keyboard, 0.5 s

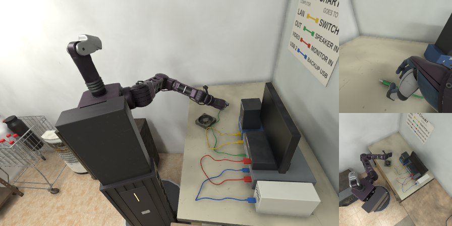R 208 721 908, 23 83 51, 91 0 -41, 16, tips 14 20 91, 14 59 91, 5 36 63, -8 33 56, -18 33 50. Base. Camera 1632, -11 62 78, 98 18 0

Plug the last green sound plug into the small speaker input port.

> d4 f17 w12 x10 thumb 1 5 -1 index 2 -5 -1 middle 0 0 -1 ring 0 1 -1 little 0 0 -1
